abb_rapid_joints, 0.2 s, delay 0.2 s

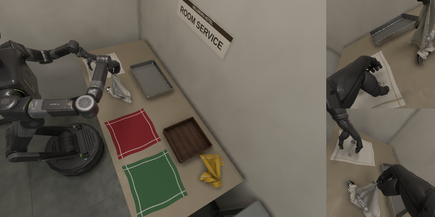R joints 88 24 -81 86 83 -60 5, 536 13 1015, 0 0 -100, 55 84 1, 0, tips 14 48 121, 21 57 126, 3 56 125, -13 51 122, -28 53 110. L joints 19 42 -15 121 41 -81 37, 450 237 902, -1 -23 -97, -100 0 1, 60, tips 15 -10 124, 21 -84 125, 4 -85 125, -13 -85 122, -28 -87 109. Torso joints 307. Base. Camera 403 -901 1875, 31 47 -82, 89 -45 8
T_ROB_R: MoveAbsJ [88.5,23.9,-80.9,85.5,83.0,-60.3,5.2], vmax, fine, tool0;
T_ROB_R: g_MoveTo 0.0;
T_ROB_R: Set_thumb [13.9,48.3,121.2];
T_ROB_R: Set_index [21.1,57.3,125.6];
T_ROB_R: Set_middle [3.5,55.8,124.9];
T_ROB_R: Set_ring [-12.7,50.6,121.6];
T_ROB_R: Set_little [-27.7,52.6,109.6];
T_ROB_L: MoveAbsJ [19.4,41.7,-14.6,120.5,40.6,-81.3,37.2], vmax, fine, tool0;
T_ROB_L: g_MoveTo 59.5;
T_ROB_L: Set_thumb [15.2,-9.9,124.4];
T_ROB_L: Set_index [21.3,-84.3,125.2];
T_ROB_L: Set_middle [4.1,-84.5,125.3];
T_ROB_L: Set_ring [-12.7,-85.2,121.9];
T_ROB_L: Set_little [-27.9,-86.7,108.9];
Set_torso [306.9];
Set_base [0.0,0.0,0.0];

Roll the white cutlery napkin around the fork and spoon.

T_ROB_R: MoveAbsJ [91.1,23.8,-81.3,88.6,78.8,-62.5,16.9], vmax, fine, tool0;
T_ROB_R: Set_thumb [18.6,69.8,109.9];
T_ROB_R: Set_index [20.1,39.8,118.3];
T_ROB_R: Set_middle [4.4,47.5,120.7];
T_ROB_R: Set_ring [-12.7,50.5,121.6];
T_ROB_R: Set_little [-27.6,53.4,109.6];
T_ROB_L: g_MoveTo 59.8;
T_ROB_L: Set_thumb [15.3,-9.6,124.4];
T_ROB_L: Set_index [21.3,-84.5,125.1];
T_ROB_L: Set_middle [4.1,-84.7,125.3];
T_ROB_L: Set_ring [-12.7,-85.0,121.8];
T_ROB_L: Set_little [-27.9,-86.7,108.8];
Set_base [0.0,-0.1,0.0];
